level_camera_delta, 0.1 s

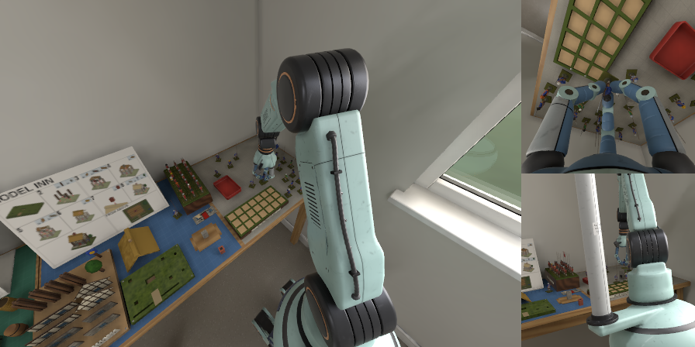R 15 568 533, -4 100 1, -66 -3 75, 7, tips 0 -12 146, 10 5 146, -9 5 145. Base. Head -41 46. Camera 698, 0 72 70, 100 0 0

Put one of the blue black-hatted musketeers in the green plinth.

R529539509501489498493t500507497i496494497m502498498 B500500500
